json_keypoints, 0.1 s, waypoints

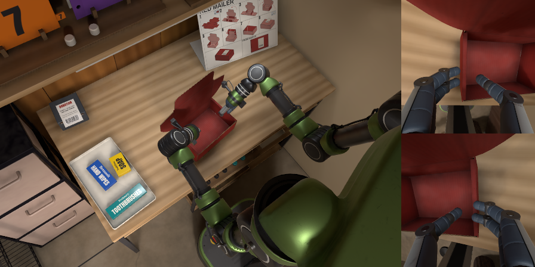R 531 -117 917, 13 19 -97, 16 -97 -17, 18, tips 0 -20 146, 12 18 146, -12 13 142. L 507 99 931, 19 -16 -97, 7 -98 18, 28, tips 0 23 145, 12 -23 147, -12 -22 147. Base. Camera 121 432 2094, 30 -31 -90, -59 -80 8
{"right": {"points": [514.6, -139.6, 1034.2, 527.5, -98.6, 920.6, 533.6, -135.6, 914.3], "thumb": [0.0, -19.6, 145.5], "index": [11.5, 17.9, 145.6], "middle": [-11.5, 13.2, 142.1]}, "left": {"points": [483.9, 118.0, 1047.6, 508.3, 75.0, 935.6, 504.8, 122.4, 927.1], "thumb": [0.0, 22.9, 145.3], "index": [11.5, -22.7, 147.1], "middle": [-11.5, -22.1, 146.8]}, "base": [0.0, 0.0, 0.000]}

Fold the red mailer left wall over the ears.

{"right": {"points": [513.9, -139.0, 1014.4, 525.5, -94.3, 901.4, 532.7, -137.4, 893.8], "thumb": [0.0, -19.9, 145.6], "index": [11.5, 19.2, 146.4], "middle": [-11.5, 23.7, 149.2]}, "left": {"points": [485.2, 118.5, 1046.9, 509.5, 75.4, 934.9, 506.0, 122.8, 926.3], "thumb": [0.0, 23.3, 144.9], "index": [11.5, -22.3, 147.0], "middle": [-11.5, -22.3, 146.9]}, "base": [0.0, 0.1, 0.001]}
